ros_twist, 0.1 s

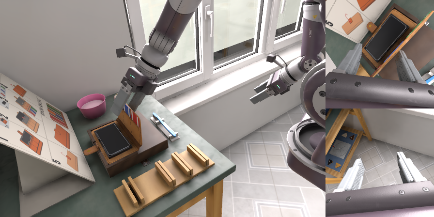R 461 -158 -10, 62 33 -71, 48 -88 1, 69. L 509 370 146, 17 61 -78, 47 -74 -47, 70. Base. Camera -34 528 499, 74 -38 -56, -53 -84 -12

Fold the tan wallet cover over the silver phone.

right_twist: {linear: {x: 0.000, y: 0.000, z: 0.000}, angular: {x: 0.00, y: 0.00, z: 0.00}}
right_gripper: {position: 0.070}
left_twist: {linear: {x: -0.004, y: 0.108, z: -0.049}, angular: {x: -0.62, y: -0.29, z: -0.19}}
left_gripper: {position: 0.070}
cmd_vel: {linear: {x: 0.000, y: 0.000}, angular: {z: 0.00}}
